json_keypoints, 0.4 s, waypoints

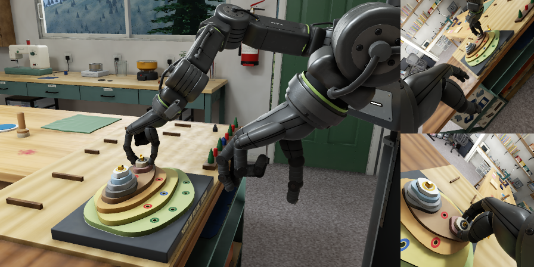R 629 -37 96, 2 0 -100, 90 -43 1, 25, tips 12 18 105, 20 56 106, 5 55 106, -8 34 51, -18 33 47. L 501 309 182, 0 0 -100, -74 67 0, 64, tips 13 -2 105, 20 -78 106, 5 -80 105, -8 -34 55, -18 -33 50. Base. Camera 663 649 366, -22 -93 -30, -97 23 1
{"right": {"points": [627.5, -36.9, 216.3, 609.2, -27.6, 95.9, 649.4, -46.7, 96.6], "thumb": [12.1, 18.4, 104.8], "index": [20.0, 56.4, 105.6], "middle": [5.3, 54.7, 105.5], "ring": [-8.1, 34.4, 51.4], "little": [-18.0, 33.2, 46.8]}, "left": {"points": [501.3, 308.6, 302.2, 470.3, 336.7, 182.2, 532.6, 280.5, 182.2], "thumb": [13.2, -2.4, 104.7], "index": [19.6, -78.3, 105.7], "middle": [5.2, -79.7, 105.1], "ring": [-8.0, -33.7, 55.2], "little": [-17.7, -32.7, 49.8]}, "base": [0.0, 0.0, 0.000]}

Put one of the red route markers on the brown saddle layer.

{"right": {"points": [626.6, -42.4, 226.7, 604.2, -31.4, 106.3, 652.6, -53.9, 107.1], "thumb": [12.1, 15.9, 104.8], "index": [20.0, 61.6, 105.6], "middle": [5.3, 61.5, 105.5], "ring": [-8.1, 34.4, 52.9], "little": [-18.0, 33.2, 47.8]}, "left": {"points": [481.4, 201.2, 302.2, 462.5, 216.7, 182.1, 500.6, 185.3, 182.2], "thumb": [12.5, -21.6, 104.6], "index": [19.6, -62.2, 105.7], "middle": [5.2, -60.7, 105.1], "ring": [-8.1, -33.8, 54.7], "little": [-17.5, -32.7, 49.9]}}
